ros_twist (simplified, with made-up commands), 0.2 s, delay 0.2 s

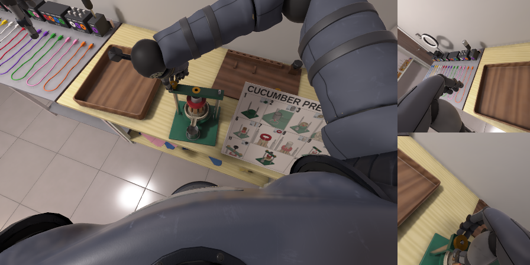R 499 -6 210, 0 0 -100, 89 -45 0, 23, tips 15 24 124, 24 62 125, 6 63 126, -10 40 66, -22 39 60. L 552 269 431, 1 0 -100, -97 -26 -1, 96, tips 15 12 123, 21 -106 124, 4 -106 125, -13 -107 122, -28 -104 102. Base. Head -12 66. Camera 108 -13 653, 40 -8 -91, -21 -98 0

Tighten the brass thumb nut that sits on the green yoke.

right_twist: {linear: {x: 0.003, y: 0.000, z: 0.001}, angular: {x: 0.00, y: 0.00, z: -0.39}}
right_gripper: {position: 0.005}
right_thumb: {thumb_x: 0.004, thumb_y: 0.011, thumb_z: -0.004}
right_index: {index_x: 0.001, index_y: -0.011, index_z: -0.004}
right_middle: {middle_x: 0.001, middle_y: -0.015, middle_z: -0.004}
right_ring: {ring_x: 0.000, ring_y: 0.000, ring_z: -0.013}
right_little: {little_x: 0.002, little_y: 0.000, little_z: -0.012}
left_twist: {linear: {x: 0.000, y: 0.000, z: 0.000}, angular: {x: 0.00, y: 0.00, z: 0.00}}
left_gripper: {position: 0.096}
left_thumb: {thumb_x: 0.000, thumb_y: 0.000, thumb_z: 0.000}
left_index: {index_x: 0.000, index_y: 0.000, index_z: 0.000}
left_middle: {middle_x: 0.000, middle_y: 0.000, middle_z: 0.000}
left_ring: {ring_x: 0.000, ring_y: 0.000, ring_z: 0.000}
left_little: {little_x: 0.000, little_y: 0.000, little_z: 0.000}
cmd_vel: {linear: {x: 0.000, y: 0.000}, angular: {z: 0.00}}
head: {pan: 0.00, tilt: 0.00}
